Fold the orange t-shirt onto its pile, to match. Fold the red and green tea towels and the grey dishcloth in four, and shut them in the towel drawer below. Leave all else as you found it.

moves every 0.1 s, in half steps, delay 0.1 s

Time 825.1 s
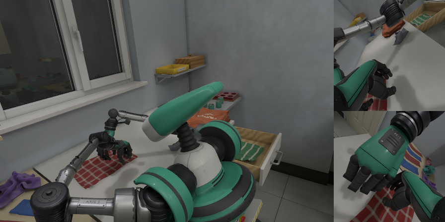C520 R409642480501599511456510411028t515525624i521568625m504569625r487569622l473570609e494618505 L432642468505599509456511411029t515475625i521431625m504431626r487431621l473429610e404605360

B511507501
B507505501
B504503501
hold
hold
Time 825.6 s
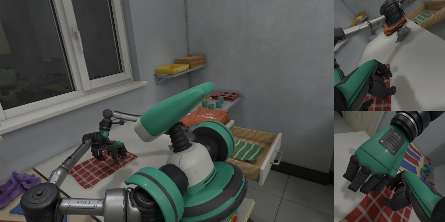C520 R404641479501599511456510411028t515525624i521568625m504569625r487569622l473570609e489618505 L427641468505599509457511411029t515475625i521431625m504431626r487431621l473429610e400605360

hold
hold
R496500506499502498500t500499500i500502500m500501500r500501500l500502500 L496500501500502500500t500501500i500499500m500499500r500498500l500499500
R494500511497504499500t500497500i500503500m500503500r500503500l500503500 L493502505498504501500t500502500i500498500m500498500l500498500
R488498520495508498500t500496500i500505500m500504500r500504500l500505500 L489504511498506501500t500504500i500496500m500496500r500496500l500496500
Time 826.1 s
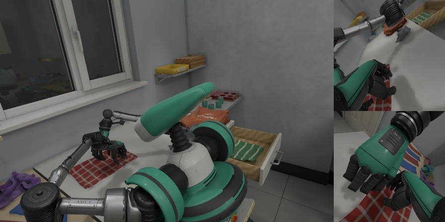C520 R404641480502599510456510411029t515525624i521569625m504569625r487569622l473571610e489618505 L427641468505599509456510411030t515475625i521431625m504431626r487430621l473428610e400605361

R485498527495510498500t500498500i500502500m500502500r500502500l500502500 L484506515498508501500t500502500i500499500m500498500r500499500l500498500
R483500534492512497500t500494500i500506500m500506500r500506500l500506500 L479510517496510501500t500506500i500494500m500494500r500494500l500494500
R485500538492514497500t500498500i500502500m500502500r500502500l500502500 L477512518497510503500t500502500i500499500m500499500r500498500l500499500
R485500540492514497500t500493500i500507500m500507500r500507500l500507500 L475512518497510503500t500507500i500494500m500494500r500493500l500494500
R489500538493514498500t500498500i500501500m500501500r500502500l500501500 L476512520497510503500t500502500i500499500m500499500r500499500l500499500
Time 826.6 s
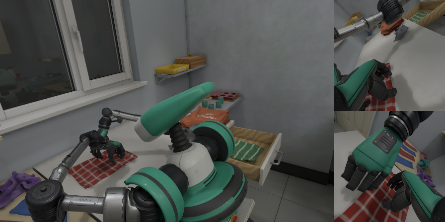C520 R400642488506600504447506415041t515519624i521575625m504575625r487575622l473578610e486616502 L422644472504600507449508414040t515480625i521426625m504426626r487425621l472423610e400608368

R491502538496514500500t500493500i500506500m500506500r500507500l500506500 L476514520496510501500t500507500i500494500m500494500r500494500l500494500
R494502539496514501500t500498500i500501500m500501500r500501500l500501500 L476516520496510501500t501501500i500499500m500499500r500499500l500499500
R497502542496512501500t500493500i500507500m500507500r500506500l500507500 L472518522497510503500t501506500i500494500m500494500r500494500l500494500
R502504544496512501500t500499500i500502500m500502500r500501500l500501500 L470520522499510503500t500501500i500498500m500499500r500499500l500499499e504504533
R506506545496512501500t500494500i500507500m500507500r500506500l500506499 L471520524499510503500t500507500i500493500m500493500r500494500l500494499
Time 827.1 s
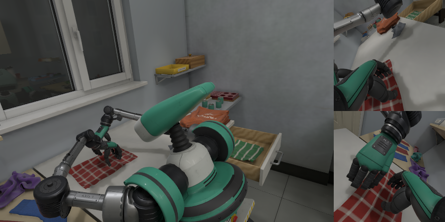C520 R398642498506600498438502422055t515512625i521582625m504582625r487582622l473586610e486615501 L415648478503600503441504419052t515487625i521420625m504419626r487419622l472416610e400610376

R509508546496512501500t500498500i500502500m500502500r500502500l500501499 L470522522497510503500t500502500i500498500m500498500r500499500l500499500
R509510539496510501500t500493500i500507500m500507500r500507500l500504499 L474524521497510503500t500507500i500494500m500493500r500493500l500493500
R508510533497508503500t501497500i500502500m500502500r500502500 L479524517499508503500t500502500i500498500m500498500r500497500l500498500
R507508523499508503500t501493500i500507500m500507500r500507500l500506498 L487526509500506500500t500507500i500493500m500493500r500492500l500494498
R505506513500506500500t500491500i500508500m500508500r500509500l499508497 L491526505500506500500t500510500i500490500m500490500r500490500l500492497
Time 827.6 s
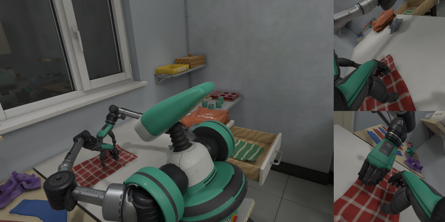C520 R400645508504600494431498428067t515506625i521588625m504588625r487588622l473589609e489617505 L408654483501600501434502425065t515493625i521414626m504413626r487413622l472411609e402613384

R502504506 L497520503
R501504502500502500500 L498516501
L500508500
R502500499
hold
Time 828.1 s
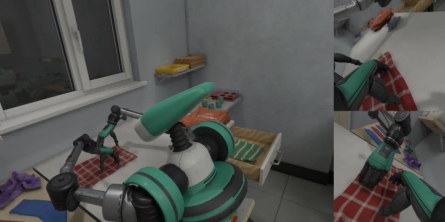C520 R400646510504600494429498430084t515497625i521596626m504596625r487597622l472597606e490617505 L407659484502600501433502426084t515503625i521404626m504404626r487403622l472403606e402615385

hold
hold
L500502500
L502504499
L502504499
L499504498
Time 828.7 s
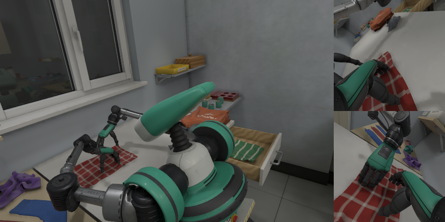C520 R400646509504600494429498430084t515497625i521596626m504596625r487597622l472597606e490618505 L407659484501600501433502426084t515503625i521404626m504403626r487403622l472403606e402615385

L499504498
L500504500
L502504499
L502504499
L502504499
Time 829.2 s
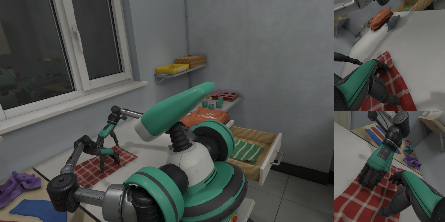C520 R400646509504600494429498430084t515497625i521596626m504596625r487597622l472597606e490618505 L407661483501600501433502426084t515503625i521404626m504403626r487403622l472403606e402616385

L500504500
L500506500
hold
L504504499
L505504496r500502500
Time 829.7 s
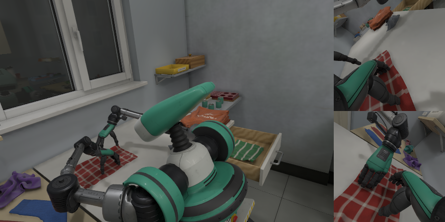C520 R400646509504600494429498430084t515497625i521596626m504596625r487597622l472597606e490618505 L407662484501600501433502426084t515503625i521404626m504403626r487403622l472403606e402617385

L508506493t500496501i500502501m500501500r500505500l500504502
L512506491t501491501i500505501m500502500
L515506488t501490501
L517506487t502489501i500505500m500502500
L518504485m500502500r500502500l500501500
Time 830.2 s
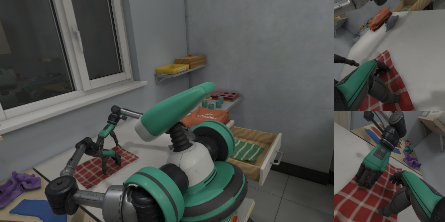C520 R400646509504600494429498430084t515497625i521596626m504596625r487597622l472597606e490618505 L410662481501600502433502426075t513496625i521408626m504405626r487408622l472407608e401617382

L520504484t502497500l500502501
L520506484t502501500i500500499r500503500
L520504484t502503500l500502501
L521504483t502503500m500501500r500503500
L521504481t502502499l501502501
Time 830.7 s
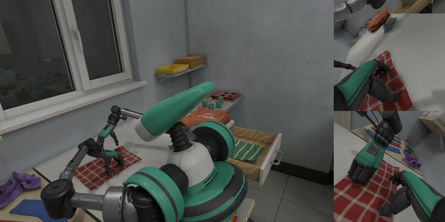C520 R400646509504600494429498430084t515497625i521596626m504596625r487597622l472597606e490618505 L415662478501600501433502426073t513496625i521409625m504407626r487411622l472409609e400617378

L521504481t502502499i500499500
L519504482
L520504484t501500500i500501500m500501500r500502500l500501500
L520504484
L520504484l500501500
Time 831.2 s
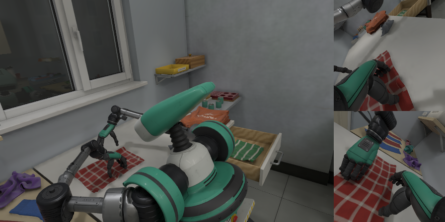C520 R400646509504600494429498430084t515497625i521596626m504596625r487597622l472597606e490618505 L420662474501600502433502426074t514498624i521409625m504408625r487414622l473412609e400617374

L518504486m500501500
L515504488
L513504489
L510504492
L508504493
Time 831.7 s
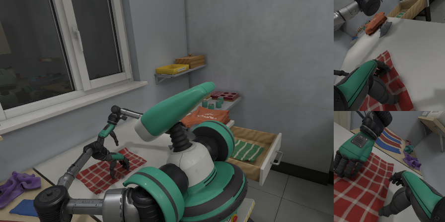C520 R400646509504600494429498430084t515497625i521596626m504596625r487597622l472597606e490618505 L423662471501600501433502426074t514498624i521410625m503409625r487414622l473412609e399617371

Ll500501500
hold
hold
R498500494
R498504488501500502500
R495506481503500503500
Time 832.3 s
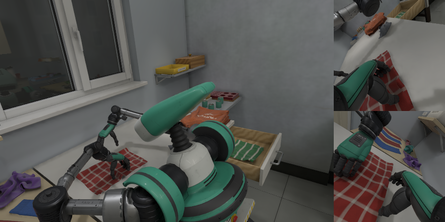C520 R400646509504600494429498430084t515497625i521596626m504596625r487597622l472597606e490618506 L424662470501600501433502426074t514498624i521410625m503409625r487414622l473413609e399617371

R493510477503502503500
R494514472503502503500
R493518471504502505500e516514513
R493518471504502505500e516514513
R496522474506502504500
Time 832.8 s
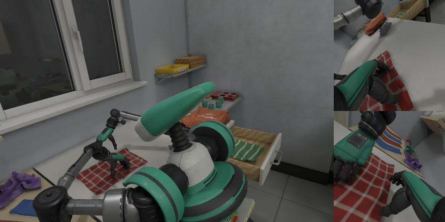C520 R398649502500600497428498431084t515497625i521596626m504596625r487597622l472597606e493622509 L424662470501600501433502426074t514498624i521410625m503409625r487414622l473413609e399617371

R497526475506502504500
R497526480504502505500
R499526481501502504500
R501526485503502503500
R500520489
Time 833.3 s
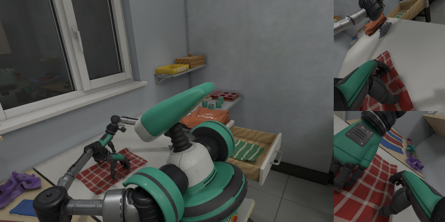C520 R397656497497600501427498432084t515497625i521596626m504596625r487597622l472597606e496627510 L424662470501600501433502426074t514498624i521410625m503409625r487414622l473413609e399617371

R500514494503500501500
R499506496501500502500
hold
hold
R500500500
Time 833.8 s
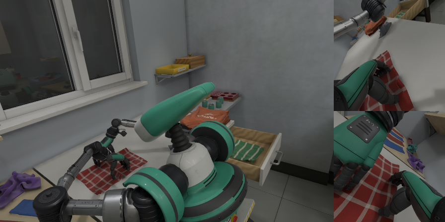C520 R397659496495600503426498432084t515497625i521596626m504596625r487597622l472597606e497628511 L424662470501600501433502426074t514498624i521410625m503409625r487414622l473413609e399617371

R500504500 L500506500
R500506500
R500508500 L502508499
R500508500
R500508500 Lr500501500
R500508500
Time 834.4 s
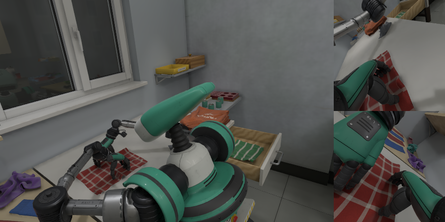C520 R397660496495600502426498432084t515497625i521596626m504596625r487597622l472597606e497629511 L424662470501600501433502426074t514498624i521410625m504409625r487414622l473413609e399617371

R500508500
R500508500
R500506500
R498506501
R499508503 L499506498
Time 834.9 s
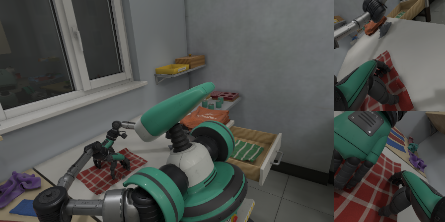C520 R397662496495600503426498432084t514497625i521596626m504596625r487597622l472597606e497630511 L424662470501600501433502426074t514498624i521410625m504409625r487415622l473413609e399617371

hold
R501508502t500501500 L500508500
hold
hold
Rt501501500
hold
R499510503
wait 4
Rm501500500
hold
Rt501502501
hold
hold
hold
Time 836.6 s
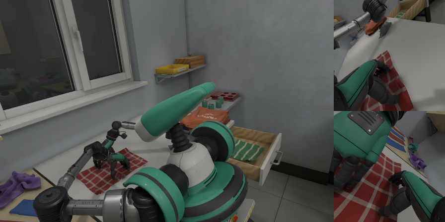C520 R397662496496600503426499432084t515497625i521596625m505596625r487597622l472597606e497630510 L424662470501600502433502426074t514498624i521410625m503409625r487415622l473413609e399617371

Rm500501500
Rm499501500
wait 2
R500508500500500500500t501502500 L500510500r500498500l500498500
Rt500503500i500497500m500497500r500498500l500498501 Li500501500r500495500l500495499
Rt500506501m500498500r500494500l500496502 L499508498t502495500i500503500m501502500r500501500l500501500
R499510503t501519501i500490501m500494500r500494500l500495502 Lt502488500i500506500m501503500
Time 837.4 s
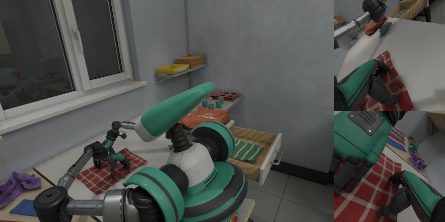C520 R397662496496600504426499432082t515498624i521595625m504596625r487595622l472595607e497630510 L424662470501600502433502426073t514498624i521411625m504409625r487412622l473410609e399617371

Rt501531499i500484501m500491500r500495500 Lt502477499i500512500m501506500
Rt502533498i499484500m500491500r500497500l500497501 Lt503468496i500518499m500510499r500503500l500503500
R498510501t502527496i499486499m500491499r500495500l500495501 L500510500t502472495i500518498m500511499r500506500l500506500
Rt502520494i500484497m501485498r500490500l500490501 L500510500501502497500t502484496i500514498m500511499r500511500l500510500
Rt500508497m500486499r500485500l500486501 Lt500498500i500509500m500509500r500513500l500512500
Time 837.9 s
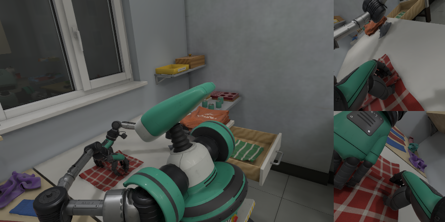C520 R397662495495600503426499432029t517534622i520575625m504581624r487586622l472586609e497630510 L424663470502600502433503426022t516464620i520430623m504423624r487421622l473420609e399618370

R501508504500500500500t499500500i500492499r500487500l500488500 L497506499500500500500t499504502i500504501l499508500
Rt499491503i500501501m500499501r500494500l500495500 Lt499509503i500498501m500501501r500503500l500502500
Rt499486503i500506501m500502501r500499500 L497508499t499512503i501494501m500499501r500497500l500497500
R501506502500500500500t499483503i500509501m500505501r500503500l500504500 Lt499513502i501492501m500497501r500495500l500495500
Rt499488502i500505501m500501501r500500499l500501500 Lt499509502i501495501m500501501r500499500l500499500
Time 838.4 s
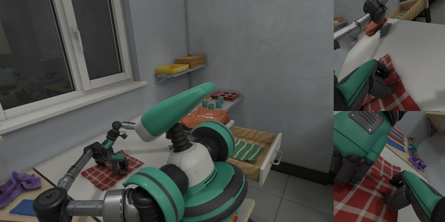C520 R397662496495600503426498432031t516527623i521572624m504575625r487575622l472577609e497630511 L424662470502600503433503426029t515473623i521430624m504427625r487427622l473425609e399618370

R501510502t499490502i501503501l500499500 Lt500508502i500497501
Rt500497501i500498500m500497500r500496500l500497500 L497510499499500498500t500502501i500501501m500503500r500504500l500502500
Rt500499501i500501500m500499500r500495500l500494500 Lt501497500i500501500r500505500l500506500
R499512503498500501500t501510498i500494499m500497499 Lt502486497i500507499m500504499r500505500l500506500
Rt502521494i500489498m500495498 Lt503475493i500513497m500507498
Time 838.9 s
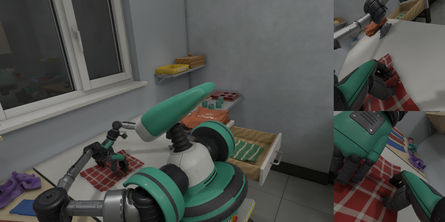C520 R397662496494600503426498432034t515524624i521573625m504573625r487570621l472572609e497630511 L424662470502600503433504426027t515472623i521431625m504429625r487432622l472429609e399618370

Rt503528491i500485497m500493498 Lt503474491i499514496m500508497r500502500l500503500
R500508500i500488498m500493499r500497500l500498500 L497508499502500499500t502481493i499512497m500507498r500503500l500503500
Rt501512496i500491498m500494499r500496500l500496500 L499506498i500509498m500506499r500504500l500504500
R501508502i499492498m500495499r500495500l500495500 L500508500i500509498r500504500l500504500
Rt501509497i499491498m500495499r500495500l500495500 Lt501488495i500511497m500505499r500504500l500504500
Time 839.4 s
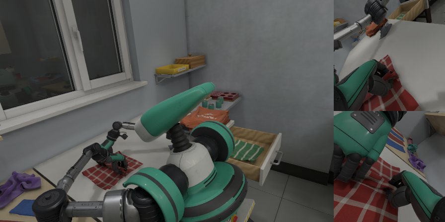C520 R397663496494600502426497432001t517547618i521562623m504564623r487566621l472568609e498631511 L424663470503600504433505426002t517455619i521439624m504438623r487437622l472435610e399618369

Rt501510497l500496500 Lm500505499r500504500l500504500
R501510502498500501500t501510496i500490497m500495499r500497500l500497500 Lt501487494i500511497m500505499
Rt501511495i500489497m500495499r500497500l500497500 L499510498499500498500t501486494i500512497m500506499r500502500
Rt501511495i500488497m501494499r500497500 Li499512496m500506498r500502500l500501500
Rl500498500 Lt501485493i499513496m500506498l500502500
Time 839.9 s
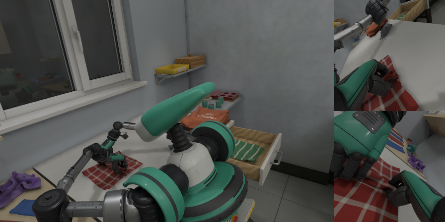C520 R397662496492600501427495432000t517547619i521562624m504562624r487561622l472563609e498631511 L424662470504600505433506426001t517455620i521439624m504439624r487441622l472439609e399619369

Rt501512495i500487496m501494498r500498500 L500510500t502484493m500506498r500502500
Rt501514494m500494498r500497500l500498500
Ri499487496 Lt502484493m501506498
Rm500493498 Li500514495m501507497r500501500l500501500
Rl500499500 Lt502483492
R499510503i500486495 Lr500502500
Rt501515493i500485495m500493497r500498500l500499500 L500510500
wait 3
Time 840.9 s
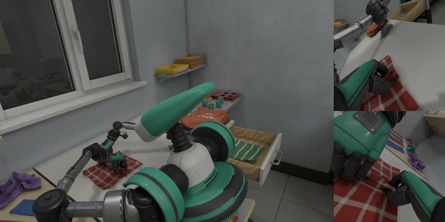C520 R397662496493600501427495432000t517547620i521562625m504561625r487558622l473559609e498631511 L424662470504600505433506426000t517455620i522439625m504440625r487444622l472441610e399619369

hold
Rl500499500
R501510502 L500508500
R501504502 L500502500
R501498502 L500494500
R500486500m501492497 L500482500l500501500
R500472500 L500470500i498515495
R500460500i499484494r500498499 L502460499
R502456499t501516492 L502456499498500501500m500507498
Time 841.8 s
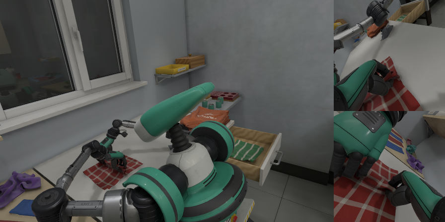C520 R397657496493600501426496432000t517547620i521562625m504561625r487557622l473558609e497629511 L424657470503600504433505426000t517455620i520439625m504440624r487444622l472442610e399617370

R501456497501500497500 L502456499i500516494
R501456497 L502456499496500501500t502482492e502474506
R503456497 L503456497m500507497r500501499l500501500
R504456499 L505454496499500503500
R504456499501500497500 L506458498i499517494r500501500
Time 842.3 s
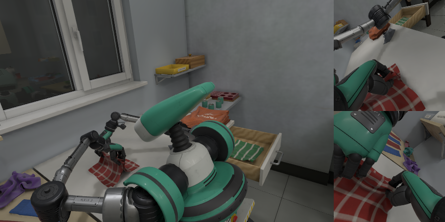C520 R398646495494600502427497432000t517547620i520562625m504561625r487557622l473558609e496623511 L425645470502600502433503426000t517455621i521439625m504441625r487445621l472443610e400611371

R503456497 L504456499t501481491m501508497r500501500
R505456496 L503456497l501501500
R507456495 L507456495
R506456493502500499500 L509456495r500501500e503478501
R506456493e497472499 L509456495m500508496e504476500
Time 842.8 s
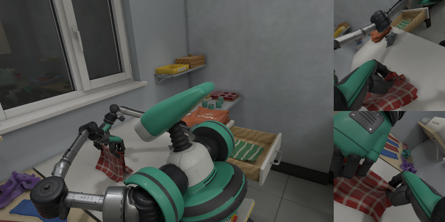C520 R399634494495600503426498432000t517547620i520562625m504561625r487557622l473558609e494618510 L426634469502600502433503426000t517455621i521439626m504441625r487445622l473444610e400607371

R508456493e499470498 L508458493i499518493e503480501
R510456494499500498500 L510456492r500501500l500501500e504482499
R512460491 L510458492e504480499
R512460491 L512458491
R511458489 L513458491498500501500
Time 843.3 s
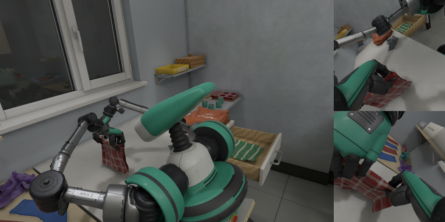C520 R401624492497600503426499432000t517547620i520562625m504561625r487557622l473558609e494612509 L428623467502600502432503426000t517455621i521439626m504441625r487446622l473445610e401602371

R515458488 L515458490
R515464488 L515464488
R513470491 L513470489498500501500
R510478492 L510478492
R507484495 L509484495
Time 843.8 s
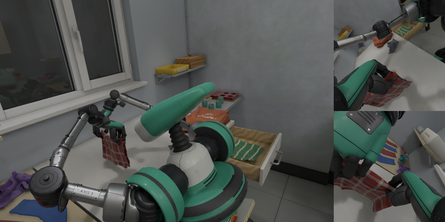C520 R405615490496600503426499432000t517547620i520562625m504561625r487557622l473558609e495608509 L432615464501600501432501426000t517455621i521439626m504441625r487446622l473445610e402598371

hold
hold
hold
R502500499
hold
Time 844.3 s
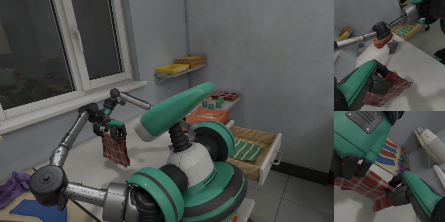C520 R405614489497600503426499432000t517547620i520562625m504561625r487557622l473558609e495608509 L432614464501600501432501426000t517455621i521439626m504441625r487446622l473445610e402598371

hold
hold
L500498500
hold
hold
